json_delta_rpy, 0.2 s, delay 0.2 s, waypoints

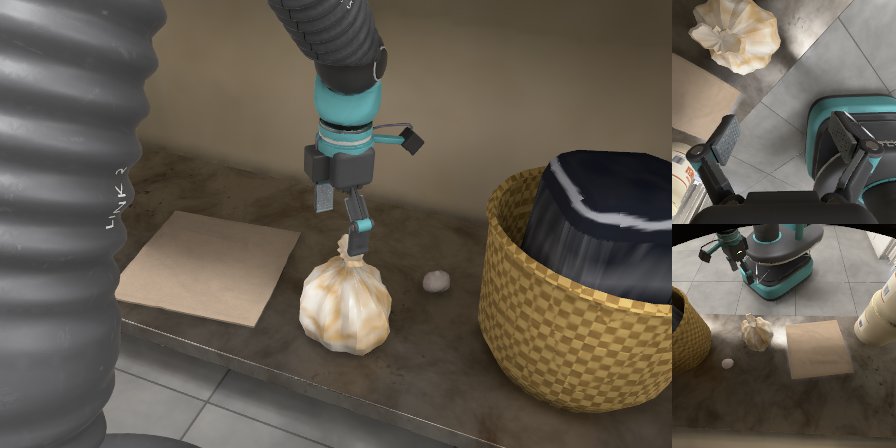R 429 315 441, 0 0 -100, 0 -100 0, 96. Camera 156 -227 870, 36 74 -57, 91 -41 5

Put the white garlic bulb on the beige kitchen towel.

{"arm": {"position": {"x": 0.0, "y": 0.0, "z": -30.0}}}
